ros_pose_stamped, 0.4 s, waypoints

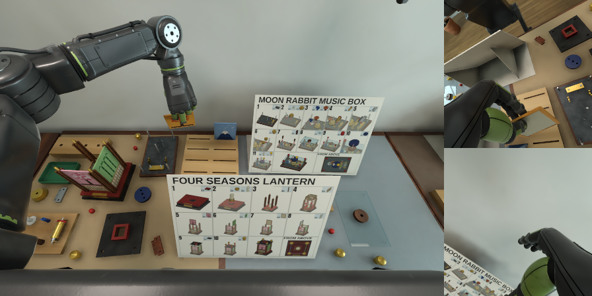R 530 -291 571, -1 0 -100, 100 0 -1, 96, tips 15 -12 123, 21 106 124, 4 106 125, -13 107 122, -28 104 102. L 518 133 256, 29 8 -95, 91 28 30, 0, tips 14 -40 124, 24 -53 126, 6 -55 125, -10 -43 56, -22 -42 51. Base. Head 0 55. Camera 97 -1 682, 57 0 -82, 0 -100 0
right_pose: {position: {x: 0.5299, y: -0.2910, z: 0.5708}, orientation: {x: -0.707, y: -0.708, z: 0.002, w: 0.002}}
right_gripper: {position: 0.0960}
right_thumb: {thumb_x: 0.0150, thumb_y: -0.0121, thumb_z: 0.1231}
right_index: {index_x: 0.0211, index_y: 0.1057, index_z: 0.1242}
right_middle: {middle_x: 0.0040, middle_y: 0.1064, middle_z: 0.1253}
right_ring: {ring_x: -0.0125, ring_y: 0.1067, ring_z: 0.1216}
right_little: {little_x: -0.0281, little_y: 0.1044, little_z: 0.1022}
left_pose: {position: {x: 0.5180, y: 0.1331, z: 0.2556}, orientation: {x: 0.587, y: 0.795, z: 0.122, w: 0.093}}
left_gripper: {position: 0.0000}
left_thumb: {thumb_x: 0.0144, thumb_y: -0.0396, thumb_z: 0.1241}
left_index: {index_x: 0.0244, index_y: -0.0528, index_z: 0.1255}
left_middle: {middle_x: 0.0056, middle_y: -0.0549, middle_z: 0.1248}
left_ring: {ring_x: -0.0104, ring_y: -0.0426, ring_z: 0.0562}
left_little: {little_x: -0.0219, little_y: -0.0419, little_z: 0.0513}
base: {forward: 0.0000, left: 0.0000, turn_left: 0.000}
head: {pan: 0.001, tilt: 0.961}

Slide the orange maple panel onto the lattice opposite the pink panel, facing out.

right_pose: {position: {x: 0.5298, y: -0.2905, z: 0.5711}, orientation: {x: -0.707, y: -0.708, z: 0.002, w: 0.002}}
right_thumb: {thumb_x: 0.0149, thumb_y: -0.0120, thumb_z: 0.1231}
right_index: {index_x: 0.0211, index_y: 0.1056, index_z: 0.1243}
right_middle: {middle_x: 0.0039, middle_y: 0.1063, middle_z: 0.1253}
right_ring: {ring_x: -0.0126, ring_y: 0.1067, ring_z: 0.1216}
left_pose: {position: {x: 0.4660, y: 0.1805, z: 0.3055}, orientation: {x: 0.386, y: 0.914, z: 0.111, w: 0.049}}
left_thumb: {thumb_x: 0.0161, thumb_y: -0.0521, thumb_z: 0.1193}
left_index: {index_x: 0.0222, index_y: -0.0449, index_z: 0.1225}
left_middle: {middle_x: 0.0062, middle_y: -0.0490, middle_z: 0.1221}
left_ring: {ring_x: -0.0107, ring_y: -0.0429, ring_z: 0.0558}
left_little: {little_x: -0.0215, little_y: -0.0419, little_z: 0.0513}
base: {forward: -0.0001, left: -0.0002, turn_left: 0.000}
head: {pan: -0.002, tilt: 0.958}
